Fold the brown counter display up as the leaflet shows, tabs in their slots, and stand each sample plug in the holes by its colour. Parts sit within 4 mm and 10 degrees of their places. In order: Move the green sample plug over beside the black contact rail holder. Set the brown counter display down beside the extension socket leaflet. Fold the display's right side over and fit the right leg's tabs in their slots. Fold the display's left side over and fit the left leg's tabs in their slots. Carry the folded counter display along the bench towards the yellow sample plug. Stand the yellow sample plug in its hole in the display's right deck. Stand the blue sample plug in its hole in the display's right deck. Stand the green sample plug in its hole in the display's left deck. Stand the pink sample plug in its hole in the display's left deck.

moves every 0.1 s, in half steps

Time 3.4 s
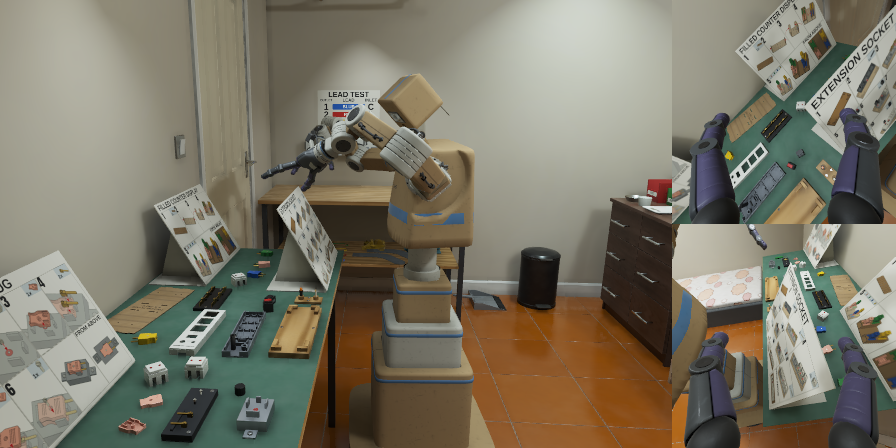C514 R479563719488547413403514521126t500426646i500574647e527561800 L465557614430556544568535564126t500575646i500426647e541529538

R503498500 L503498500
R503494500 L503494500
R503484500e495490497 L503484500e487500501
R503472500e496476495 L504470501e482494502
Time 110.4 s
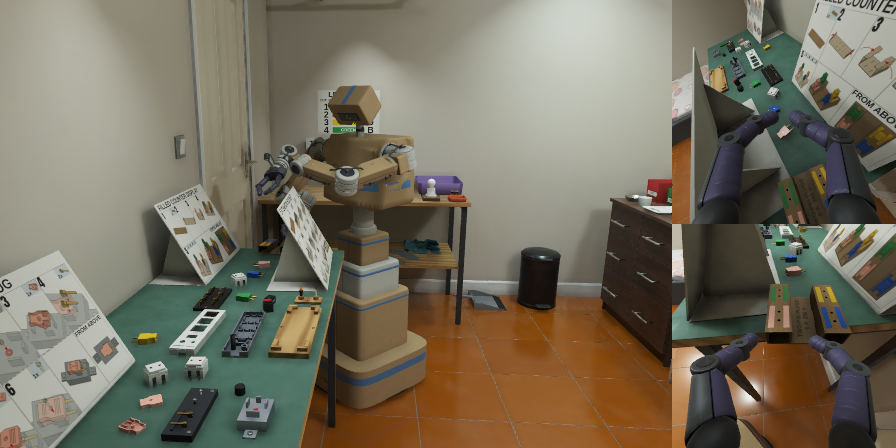C514 R458634757482544412402502521060t500461646i500538647e440616869 L435581714467548419415521547011t500514646i500486646e513575736

R504482481524498497500 L556422435495508504500
R503484478524498497500 L564434430500512507500
R502488477524498497500 L574448427504516512500
R500488476522498496500 L582460426504518515500
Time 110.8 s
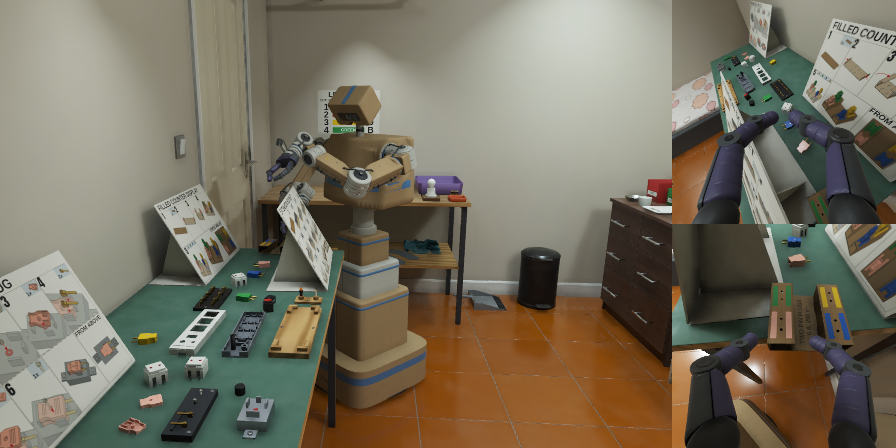C514 R458631753484558420402501521060t500461646i500538647e447617859 L447567699458546422418517555011t500514646i500486646e524577724

R499492477521498498500 L585478428502514518500e572570471
R499492477521498498500 L590488429501512523500
R499494477517498497500e534476438 L590500432503508524500
R499496477514498498500e512470449 L591510435503502524500
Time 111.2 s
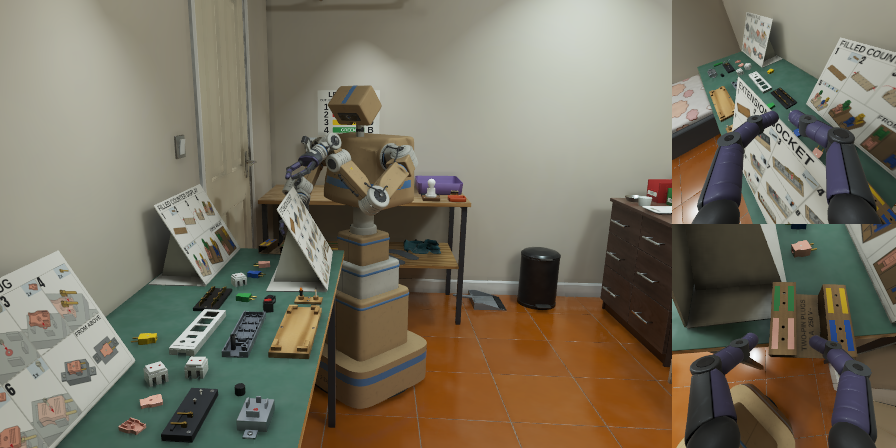C514 R457630747486569429402501520060t500461646i500538647e458616846 L465564684443540428422503563011t500514646i500486646e538594721

R498496479510500500500e499468460 L590520439505492523500
R497496480507500500500e492470470 L592526443508484523500
R496496488e488478482 L592524447513478519500
L592520447518474513500
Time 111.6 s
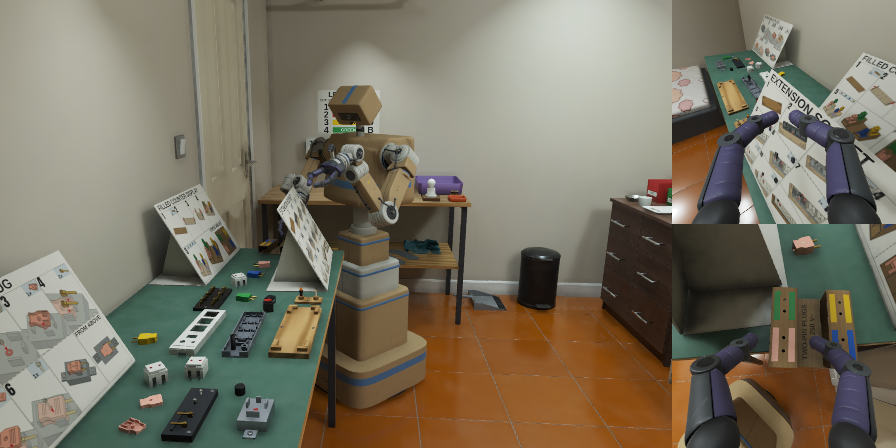C514 R457630743486573433402500520060t500461646i500538647e457610840 L482569673442535426419489558011t500514646i500486646e547607726

L584510451521478508500
L569500458519484504500
L542496476514492500500
L516496492
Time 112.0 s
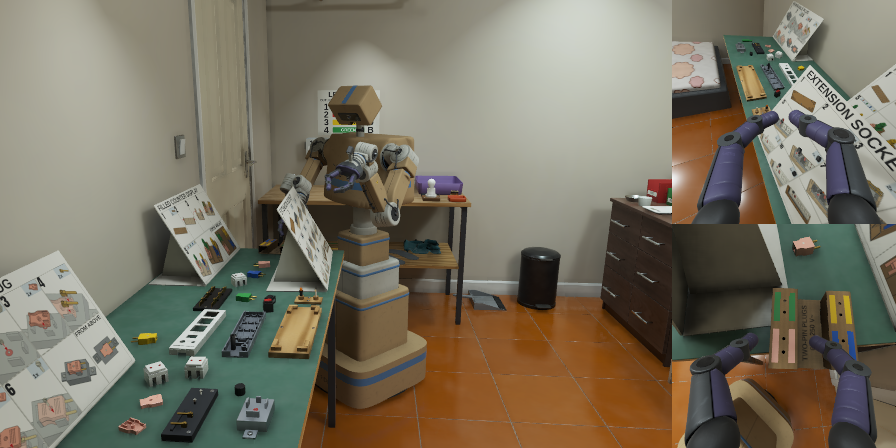C514 R457630743486573433402500520060t500461646i500538647e457610840 L499571662450543425413478544011t500514646i500486646e548606725

hold
L500496503
hold
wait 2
L499496504
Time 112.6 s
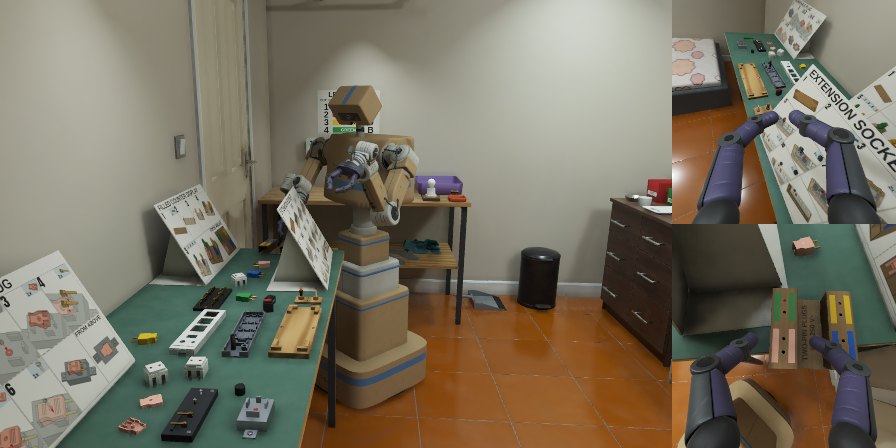C514 R457630743486573433402500520060t500461646i500538647e457610840 L500571662451544425413478544011t500514646i500486646e548606725

R499496504 L497496508
hold
L498496506
hold
hold
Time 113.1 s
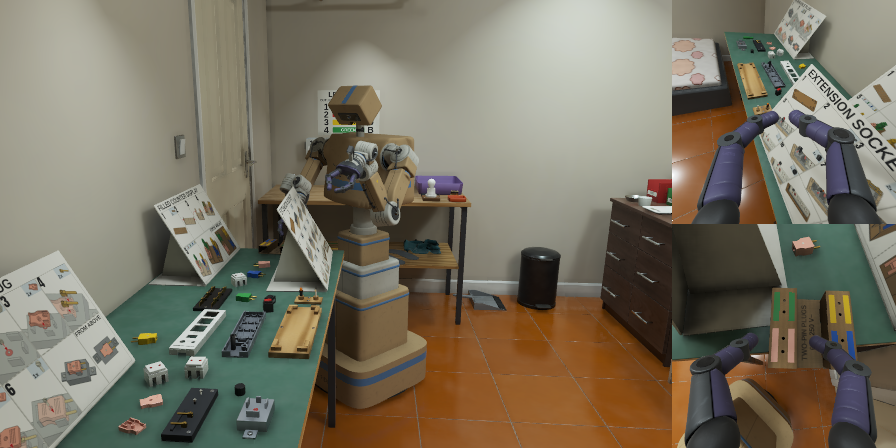C514 R457630743486573433402500520060t500461646i500538647e457610840 L499571662451544425413478544011t500514646i500486646e548605724

R499512494496500499500
R497528483491500499500
R493534478491500499500e476502517
R495528479493500500500e490500507
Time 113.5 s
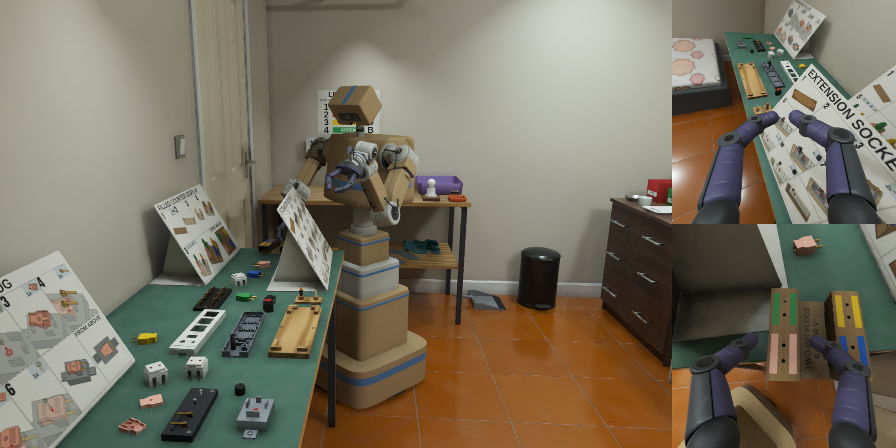C514 R456636739487570430402501520060t500461646i500538647e453610842 L499571662451544425413478544011t500514646i500486646e548605724

R497524480
R494520484t500506500i500494500
R495512489t500512500i500488500
Rt500512500i500488500
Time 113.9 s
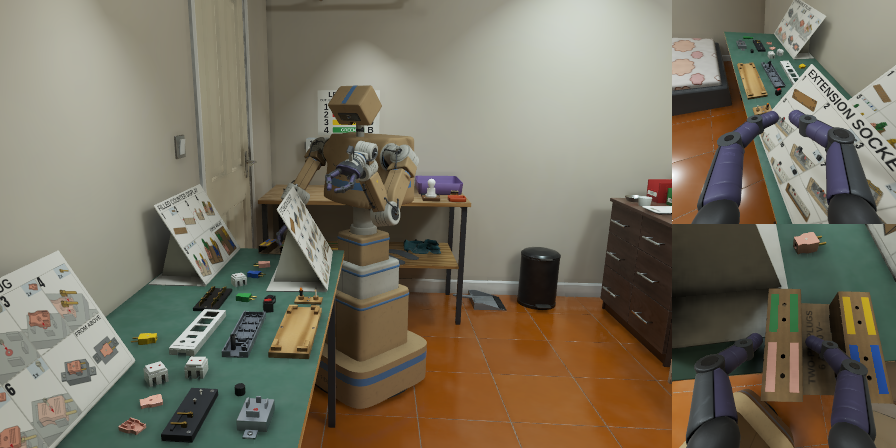C514 R455640736487569429402501520046t500469646i500531647e452609842 L499571662451544425413478544011t500514646i500486646e548605724

R502498501t500504500i500496500
R500498503t500504499i500493499
Rt500507498i500489497
Rt500510497i500486496 L500496503
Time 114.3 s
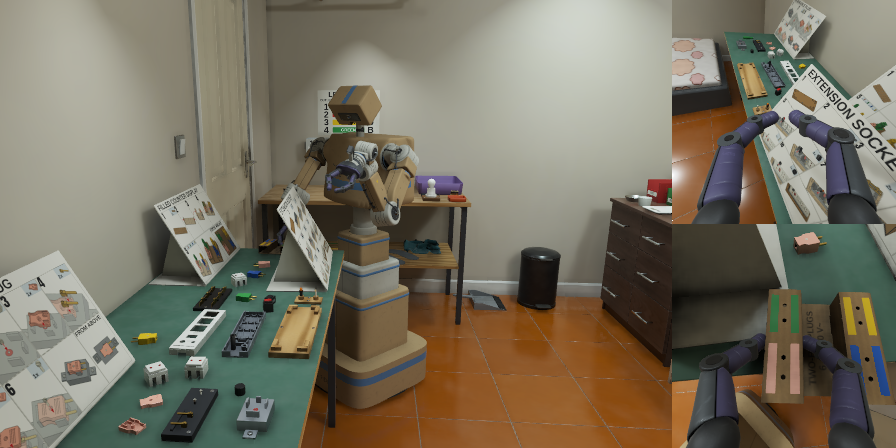C514 R455640735487569429402501520037t500473646i500526646e452609842 L499571662451544425413478544011t500514646i500486646e548605724

Rt500509498
R499492504t500509498
R494468505497498500500
R485442507496496499500
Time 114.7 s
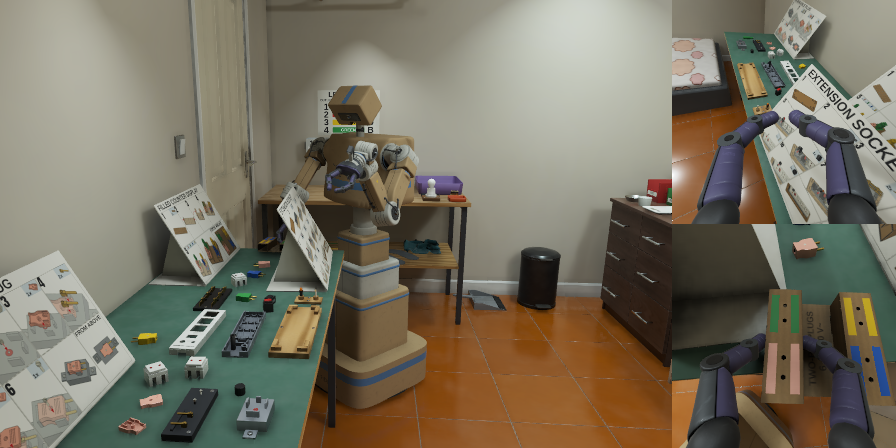C514 R454636736487568428402501519036t500474646i500526646e452609842 L499571662451544425413478544011t500514646i500486646e548605724

R473420510494494501500
R461412514492490501500e486480488
R451406517489488502500e478472487
R446408518489486502500
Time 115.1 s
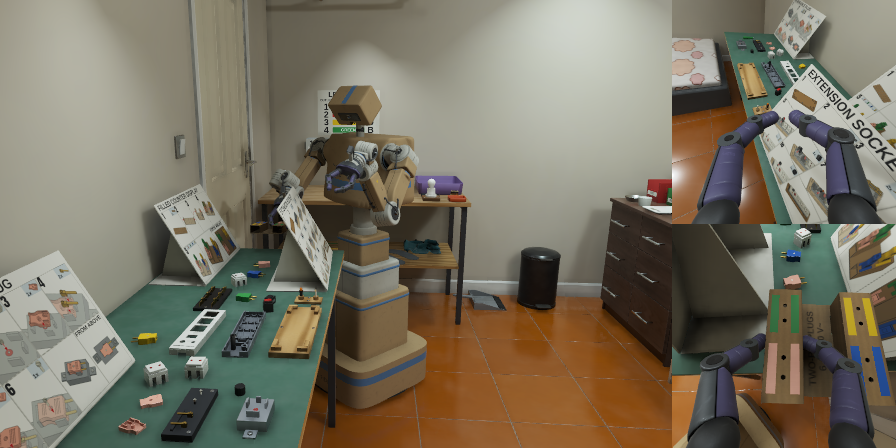C514 R446618738492564423401502512036t500474646i500526646e450606840 L499571662451544425413478544011t500514646i500486646e548605724

R442410520489484502500
R440420519486484502500
R440438519486484502500
R447458519489486502500
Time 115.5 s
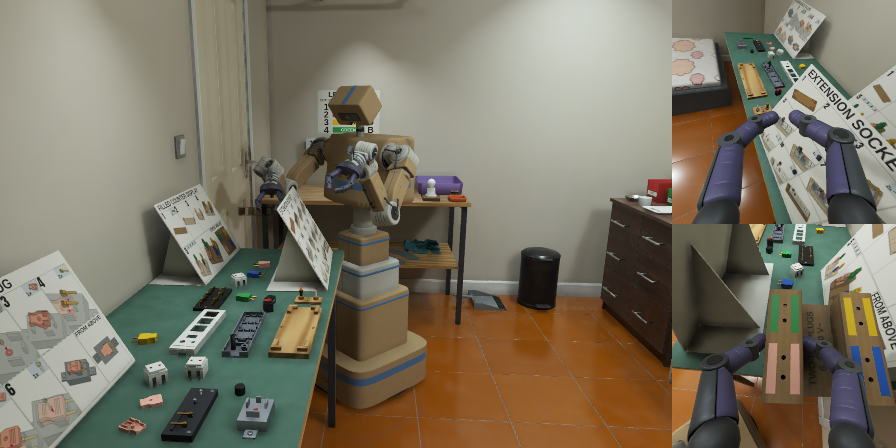C514 R433604741500556417400501500036t500474646i500526646e443600840 L499571662451544425413478544011t500514646i500486646e548605724

R468476514494492501500
hold
hold
hold
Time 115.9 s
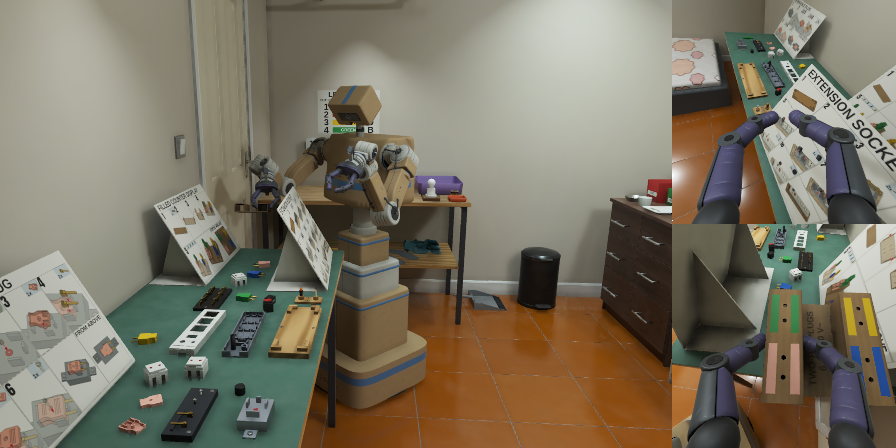C514 R431602742502555416400500498036t500474646i500526646e440598841 L499571662451544425413478544011t500514646i500486646e548605724

hold
R500492503e499494502 L500490503e496494502
R500480503e499482502 L500478503e499482502
R500466503e502470501 L501466506e500468500
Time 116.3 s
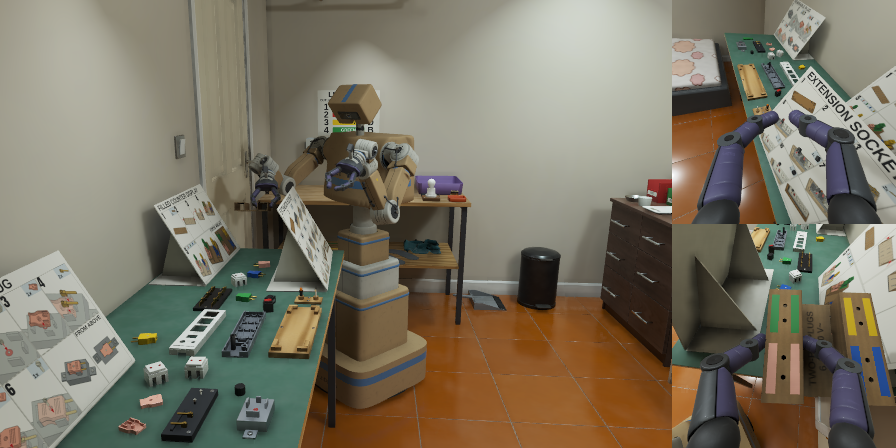C514 R431600742502555416400500498036t500474646i500526646e440596841 L499568662451544425413478544011t500514646i500486646e548604724

R502456504e503460500 L501456506e502460501
R502448504e503454500 L500448503e498452499
R500442503e501448498 L500442503e498446496
R500446503e501450498 L500444503e500448497
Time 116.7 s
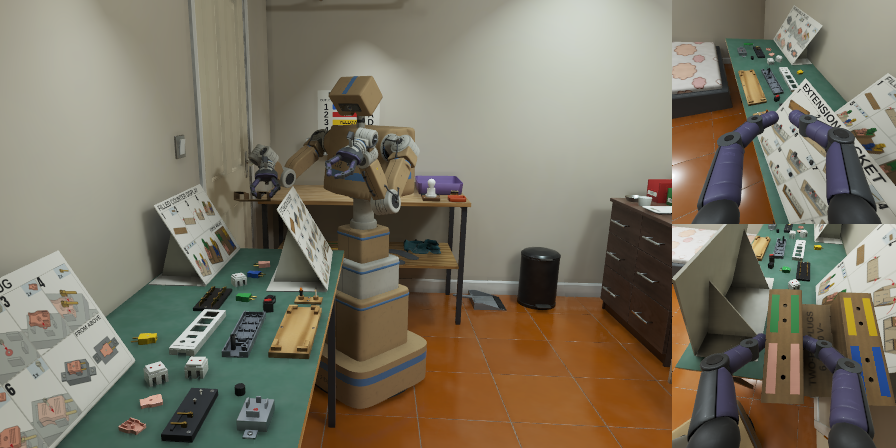C514 R431589742502555416400500498036t500474646i500526646e440587840 L499558662451544425413478544011t500514646i500486646e549594724

R502452504e502454501 L500450503e499454502
R501454506e502456501 L500454503e499456502
R499458504e502460501 L500458503e500460503
R500456503e502458501 L500456503e499458502
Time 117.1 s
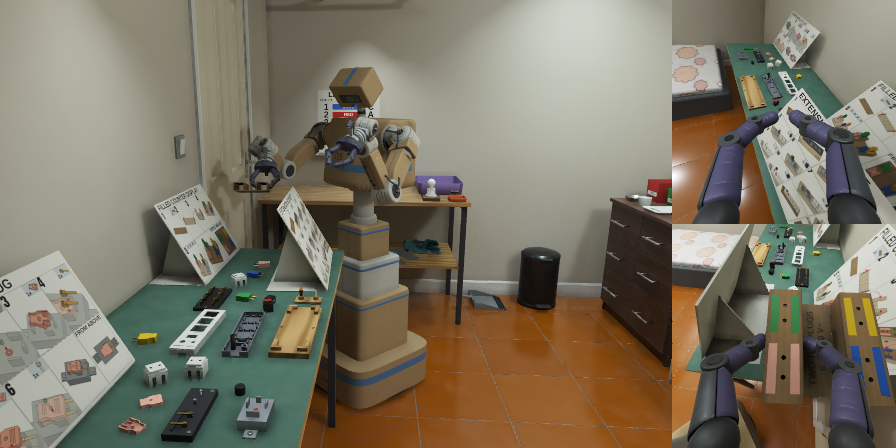C514 R431581742502555416400500498036t500474646i500526646e441577840 L499549662451544425413478544011t500514646i500486646e549584724

R500456503e500458503 L502456504e500458503
R502454504e502456501 L501454506e500456503
R501456506e502458501 L499454504e499456502
R501454506e502456501 L500454503e497456500
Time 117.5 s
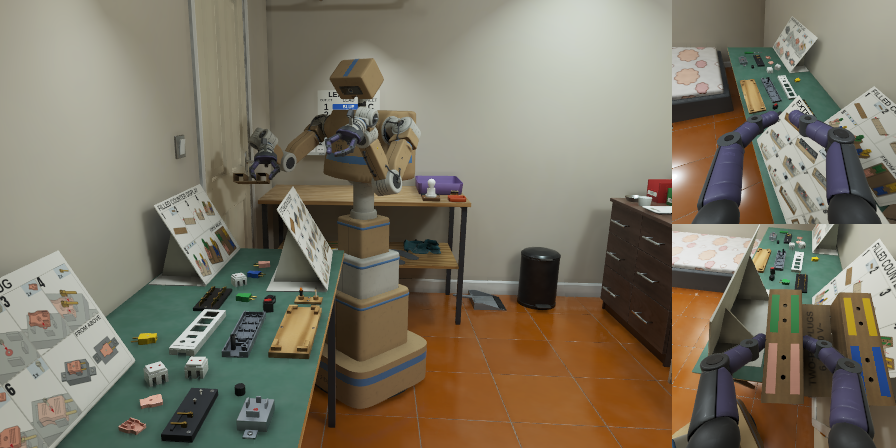C514 R431572742502555416400500498036t500474646i500526646e442569840 L499540662451544425413478544011t500514646i500486646e549576724

R500454503e502456501 L500454503e499456502
R500454503e502456501 L502454504e499456502
R502454504e502456501 L501454506e499456502
R502454504e503456500 L499454504e499456502
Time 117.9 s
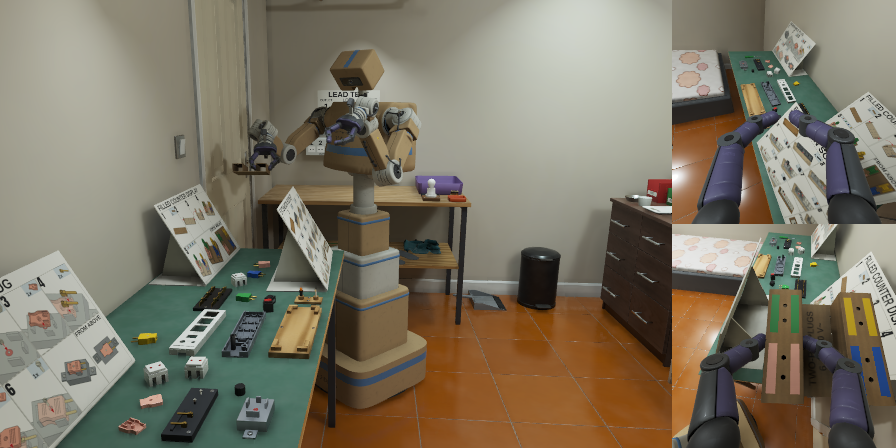C514 R431563742502555416400500498036t500474646i500526646e442559840 L499531662451544425413478544011t500514646i500486646e550566724

R502454504e503456500 L500454503e497456500
R499456504e503458500 L500456503e498456503
R499468504e505466503 L500466503e500466507
R502480504e505478503 L499478504e501478506
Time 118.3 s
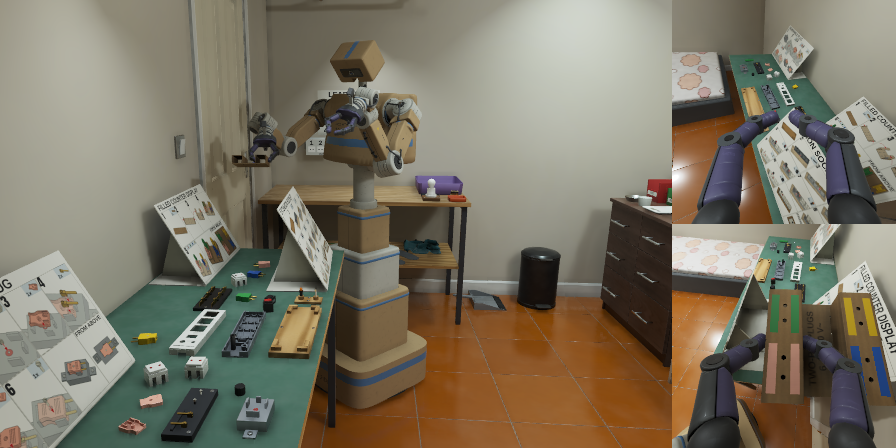C514 R431555742502555416400500498036t500474646i500526646e443551840 L499524662451544425413478544011t500514646i500486646e550558724

R502490504
hold
hold
hold
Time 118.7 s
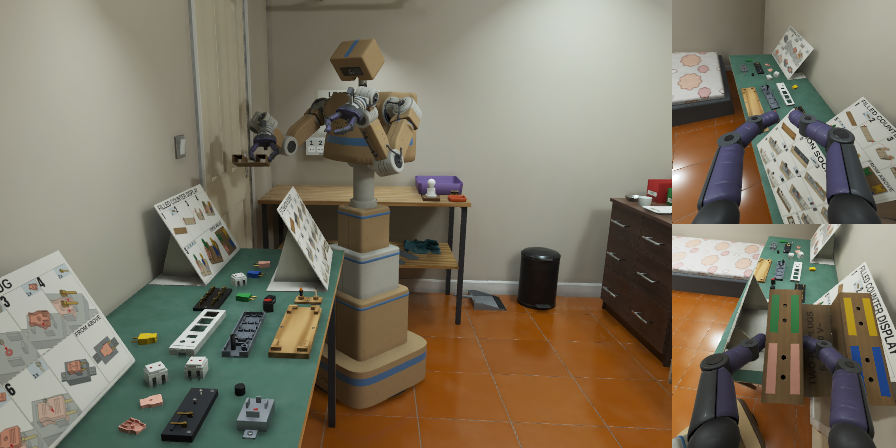C514 R431555742502555417400500498036t500474646i500526646e443550841 L499524662451544425413478544011t500514646i500486646e551557725

hold
hold
B500506502
B500514505
B499523508
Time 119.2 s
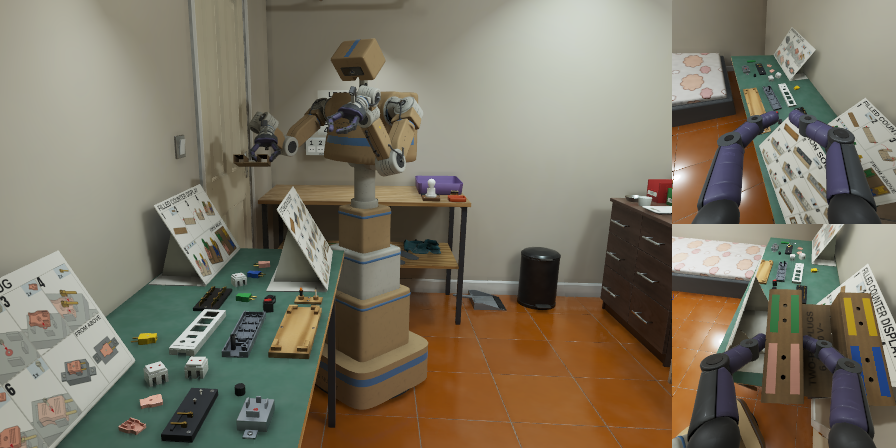C514 R433555739503555416400500497036t500474646i500526646e445550838 L502523660452544424412478543011t500514646i500486646e553557723

B499531511
B499539513
B499547516
B498553518
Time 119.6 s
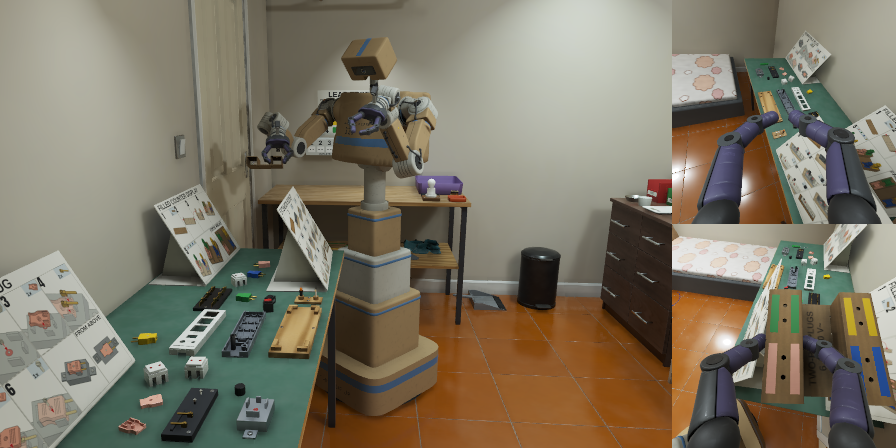C514 R449555722506555417400500493036t500474646i500526646e455550823 L521524645455544422411478539011t500514646i500486646e568557712

B498558520
B497563522
L503496502 B497567524
B497569524
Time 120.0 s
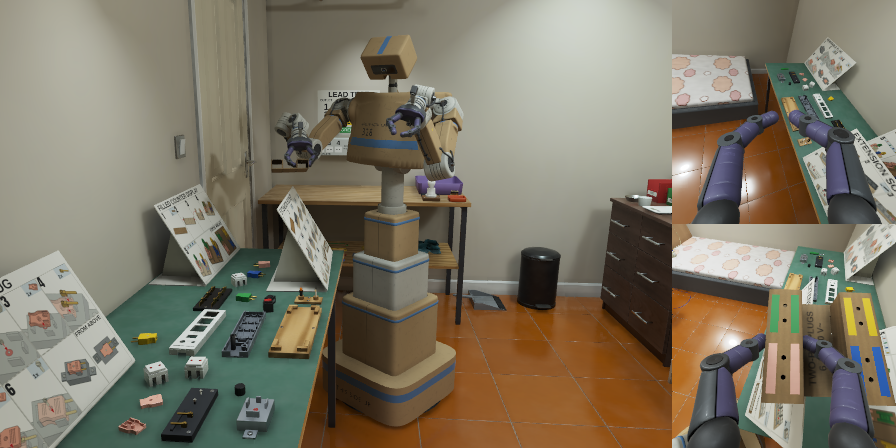C514 R475555697512555417401500486036t500474646i500526646e473550799 L552523625460544420408478534011t500514646i500486646e592557695

B497570524
B497569524
B497568524
B497565523
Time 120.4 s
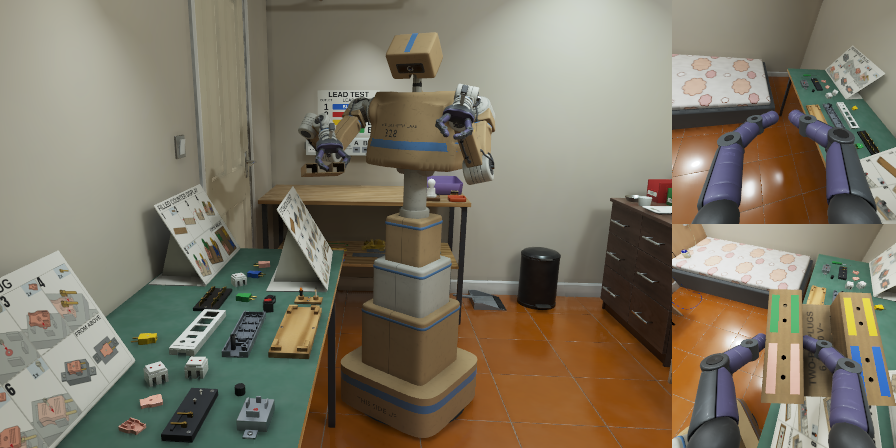C514 R504555672517555418402500480036t500474646i500526646e495550774 L585523606465544417406478527011t500514646i500486646e621557678

B498563521
B498557519
B498552518
B498544516
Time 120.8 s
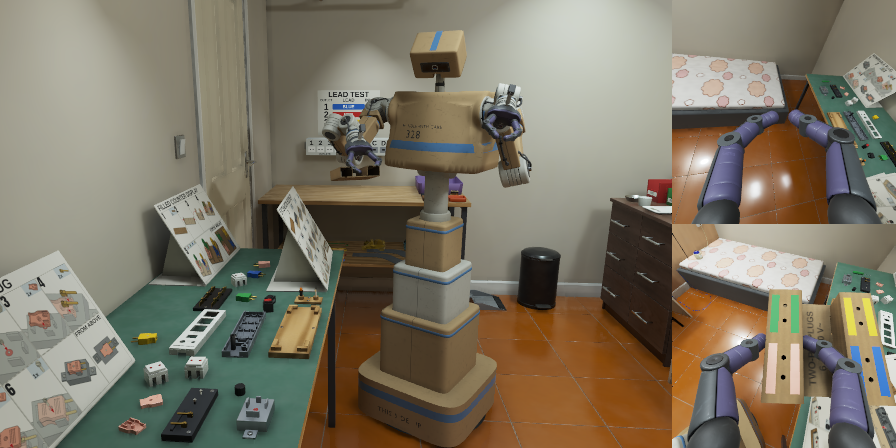C514 R528555653522555419403500474036t500474646i500526646e515550754 L614524591470544415405478522011t500514646i500486646e646557665

B499538513
R498496506 B499529510
B500521507
B500512504
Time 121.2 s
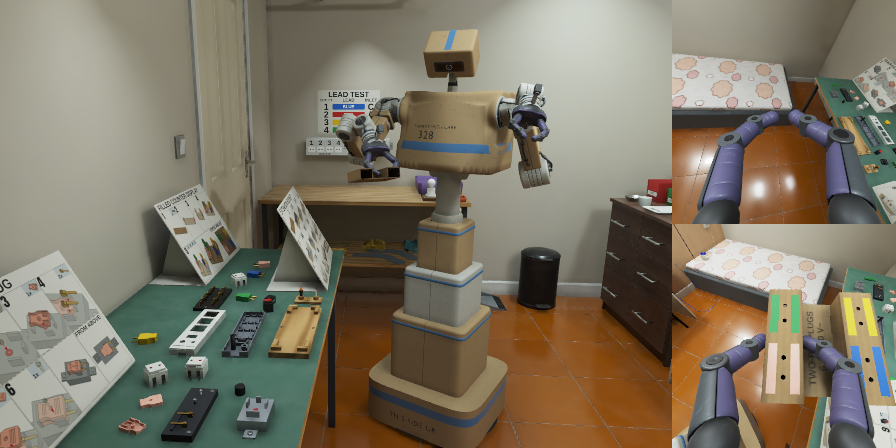C514 R540555644524555420404500472036t500474646i500526646e526550743 L628523585472544415405478519011t500514646i500486646e660557659

hold
B502500500
B505500500
B507501501
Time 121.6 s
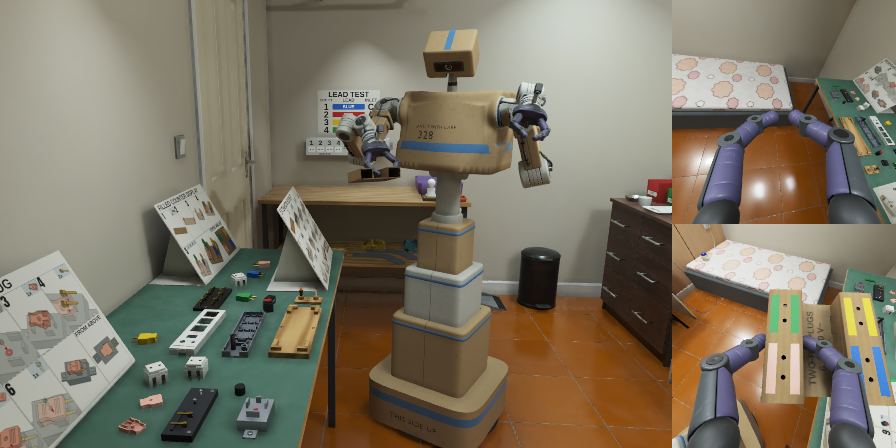C514 R540555643524555420404500472036t500474646i500526646e526550742 L627523584472544414404478519011t500514646i500486646e661557658

B510503501
B513503501
B516504501
B518504502
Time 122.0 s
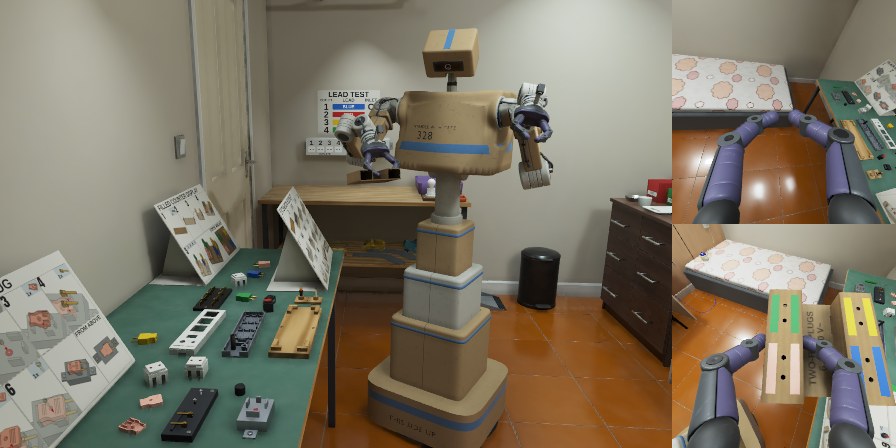C514 R539555637524555420404500471036t500474646i500526646e525550736 L626524578473544414404478519011t500514646i500486646e659557653

B521505502
B523506502
B525507502
B527507502
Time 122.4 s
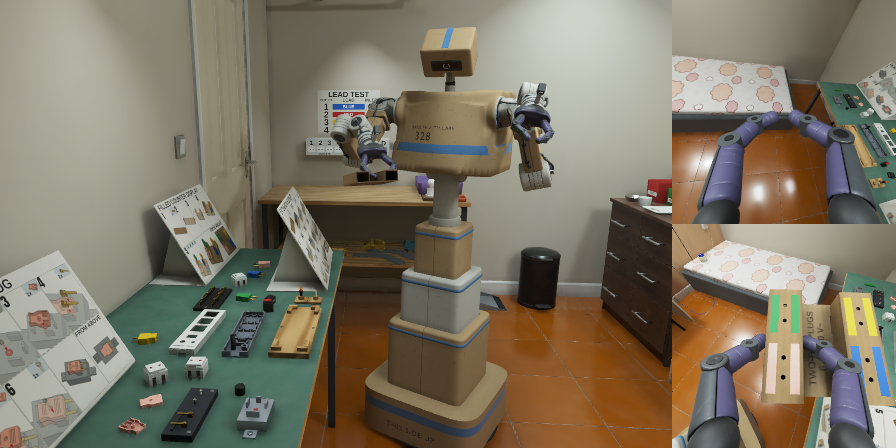C514 R536555627525555420404500471036t500474646i500526646e521550727 L623523569473544414404478518011t500514646i500486646e656557645

B530508503
B531508503
B533508503
B536509503
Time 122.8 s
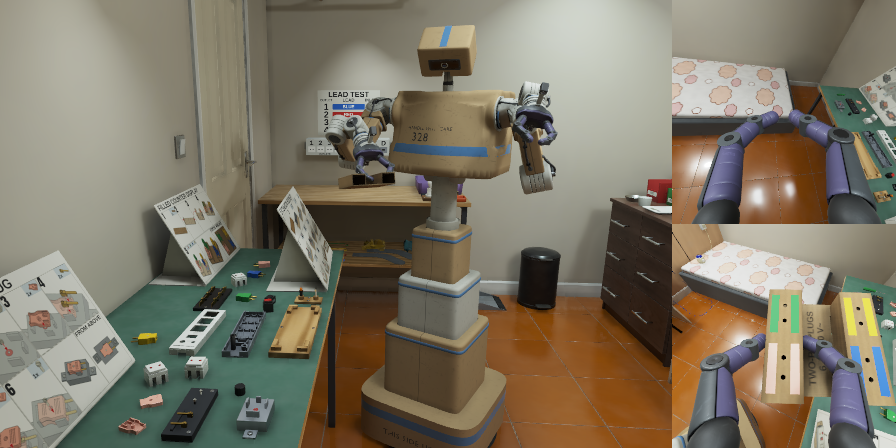C514 R532555614525555420405500470036t500474646i500526646e517550714 L620523557474544414404478517011t500514646i500486646e652557633

B538510503
B539510504
B540510504
B541511504
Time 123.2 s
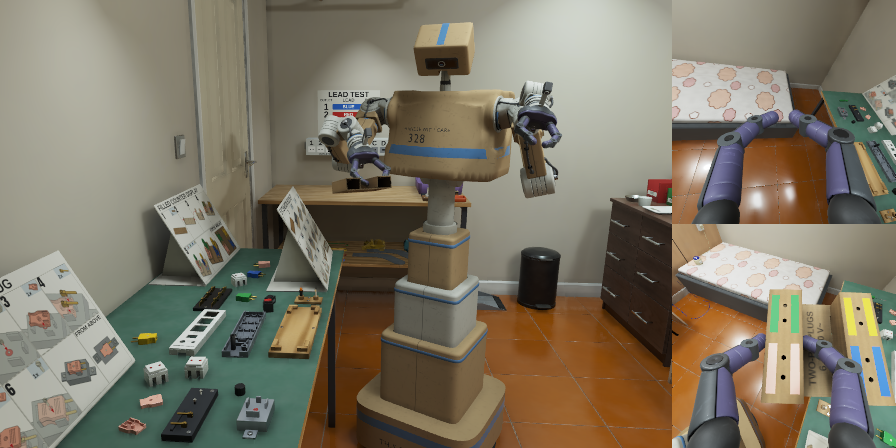C514 R527555597526555421405500469036t500474646i500526646e511550697 L616523541475544414404478516011t500514646i500486646e648557617

B543511504
B544511504
B545511504
B545512504
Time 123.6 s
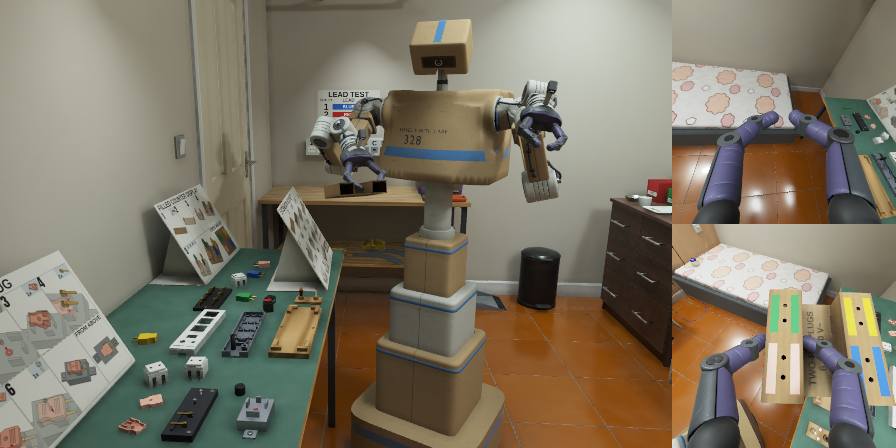C514 R523555581527555421405500468036t500474646i500526646e505550678 L612524525476544414404478515011t500514646i500486646e643557600

B546512504
B547512504
B547512504
B548513504
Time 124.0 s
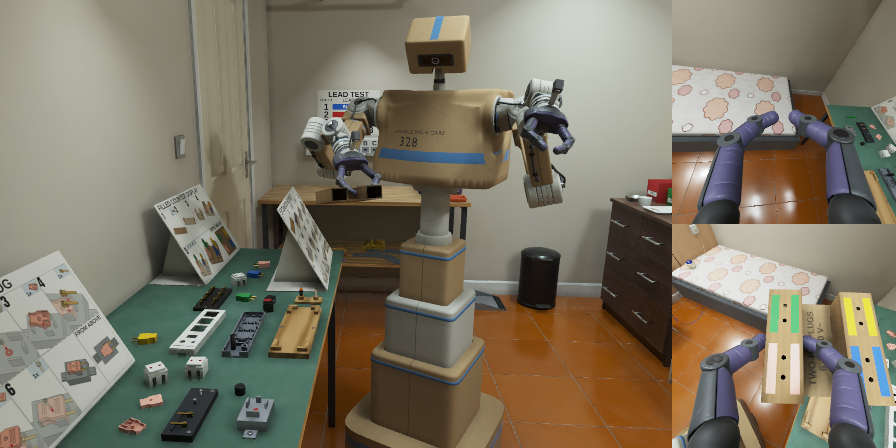C514 R517555558528555421406500466036t500474646i500526646e499550658 L607523504477544413404478514011t500514646i500486646e637557582

B548512504
B548512505
B546512505
B546512504
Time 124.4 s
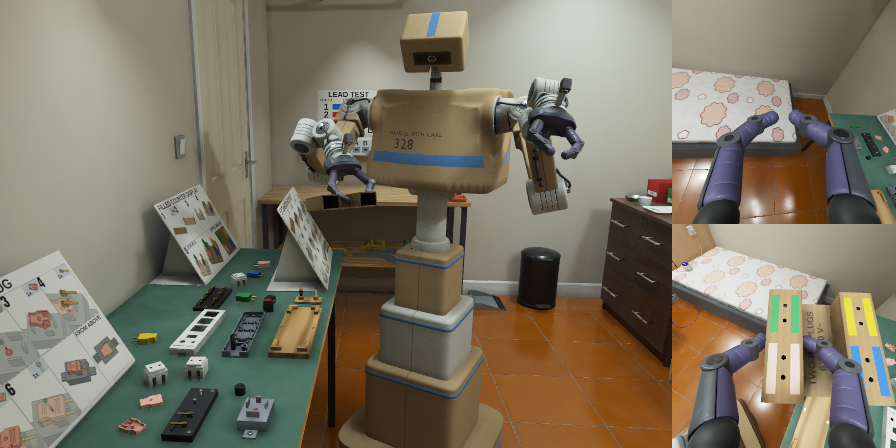C514 R513555540529555422406500465036t500474646i500526646e493550638 L604524487478544413403478513011t500514646i500486646e632557563

B547512504
B545512504
B544512504
B543511504
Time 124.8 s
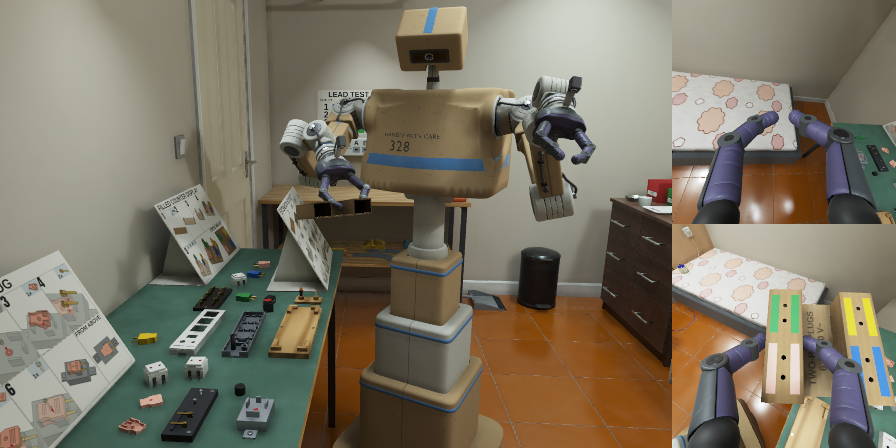C514 R508555518530555422407500464036t500474646i500526646e488550618 L600524466479544413403478512011t500514646i500486646e628557545

B542510504
B541510504
B539510504
B538510503
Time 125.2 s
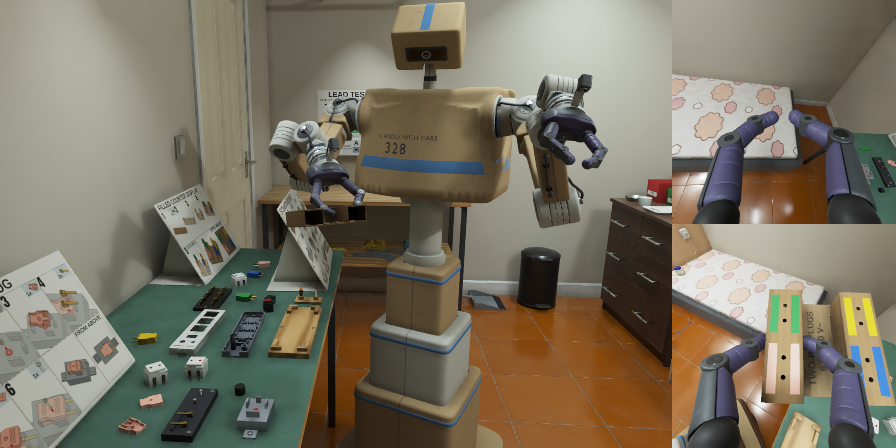C514 R505555501531555422407500463036t500474646i500526646e483550600 L597524450480544412403478511011t500514646i500486646e624557528

B536509503
B534509503
B533509503
B531508503
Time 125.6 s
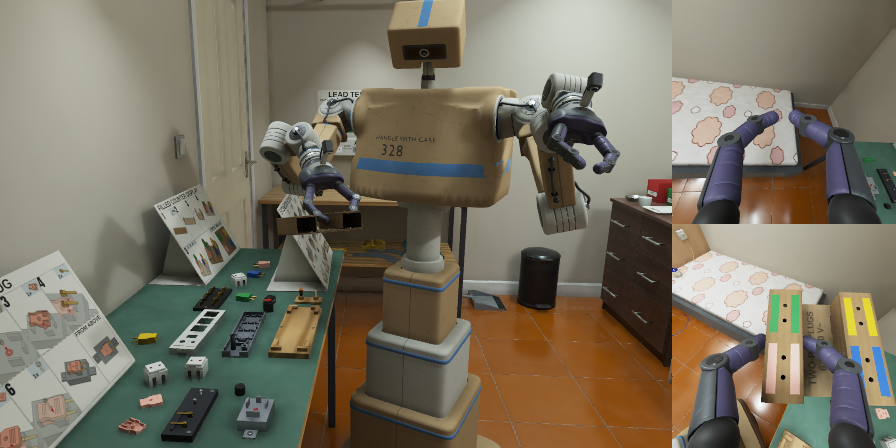C514 R502555488532555423407500462036t500474646i500526646e479550585 L594523438481544412403478510011t500514646i500486646e621557514

B528507503
B526507502
B524506502
B521505502
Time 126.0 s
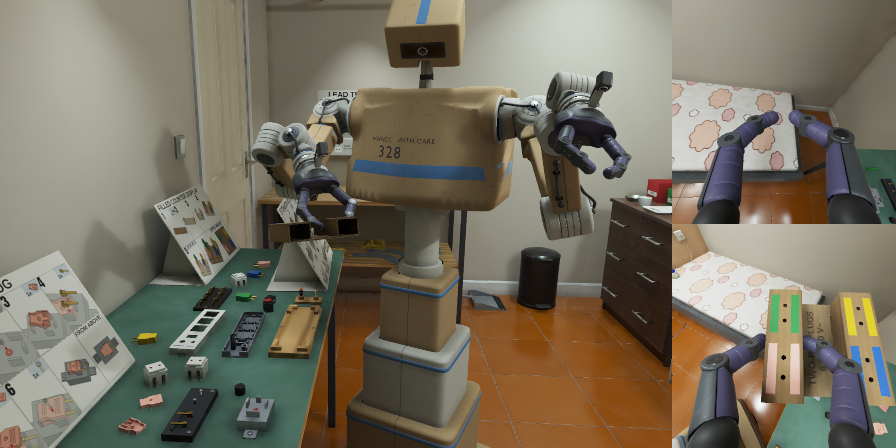C514 R500555476532555423408500462036t500474646i500526646e476550573 L593524426482544412403478509011t500514646i500486646e618557504

B518505502
B516504501
B514503501
B511503501
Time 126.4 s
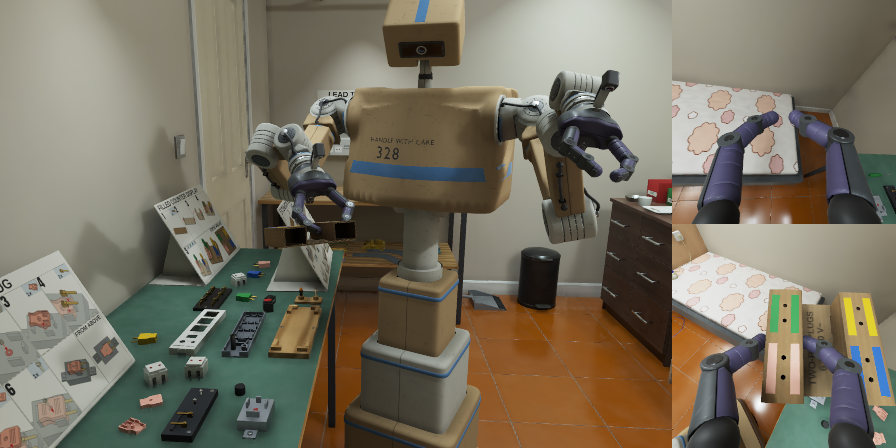C514 R499555470532555423408500461036t500474646i500526646e474550566 L591523420482544412403478509011t500514646i500486646e617557497

B508503501
B505502501
hold
hold
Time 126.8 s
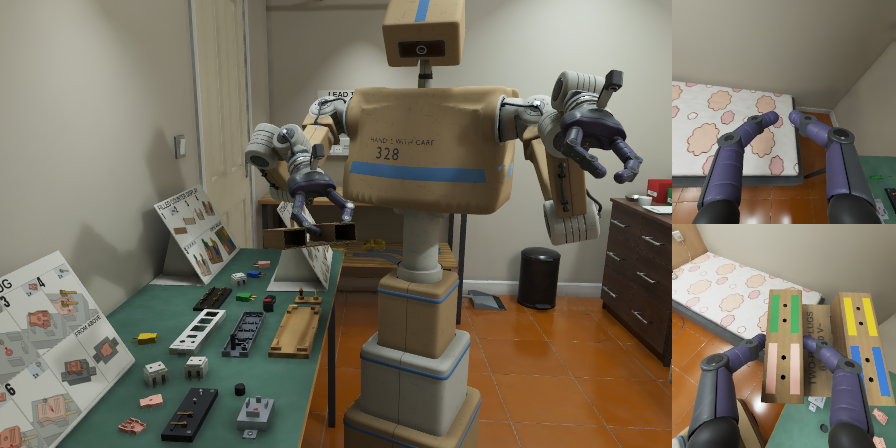C514 R498555467533555423408500461036t500474646i500526646e474550563 L591524418482544412403478509011t500514646i500486646e616557495

hold
hold
hold
R474514509
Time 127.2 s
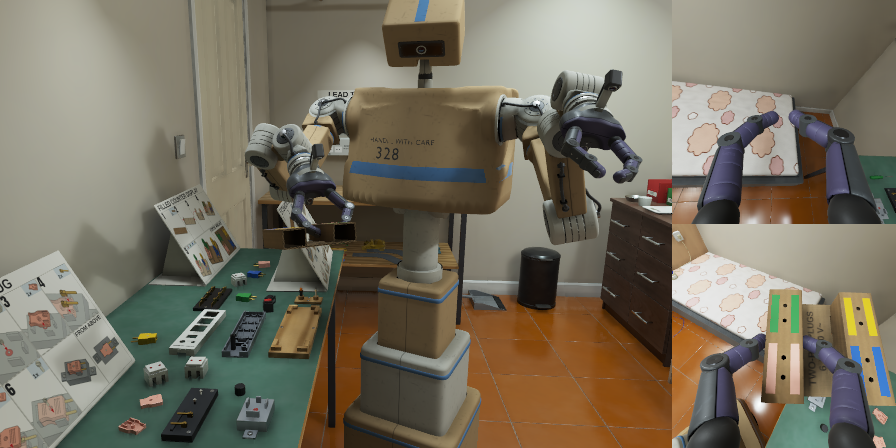C514 R498555467533555423408500461036t500474646i500526646e474550563 L591523418482544412403478509011t500514646i500486646e616557495

R446532513
R424548517
R416554519
R411558522
